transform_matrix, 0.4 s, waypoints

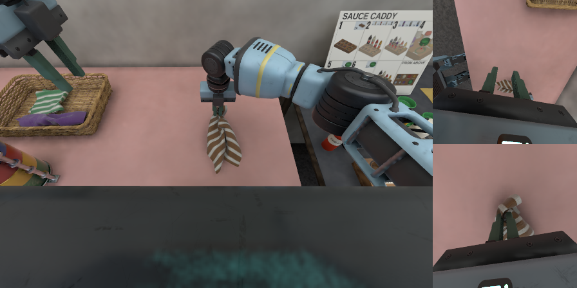R 564 -4 871, -1 1 -100, 1 -100 -1, 9. L 417 275 1142, 0 0 -100, 99 -16 0, 31. Base. Head 0 60. Camera 150 0 1355, 50 0 -87, 0 -100 0
right matrix: 1.000 0.010 -0.006 0.564 0.010 -1.000 0.007 -0.004 -0.006 -0.007 -1.000 0.871; gripper: 0.009
left matrix: 0.162 0.987 -0.003 0.417 0.987 -0.162 0.000 0.275 0.000 -0.003 -1.000 1.142; gripper: 0.031
base: 0.000 0.000 0.000
head: 0.002 1.048

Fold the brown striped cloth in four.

right matrix: 1.000 0.010 -0.002 0.597 0.010 -1.000 0.007 -0.003 -0.002 -0.007 -1.000 0.840; gripper: 0.006
left matrix: 0.162 0.987 -0.003 0.417 0.987 -0.162 0.000 0.275 -0.001 -0.003 -1.000 1.141
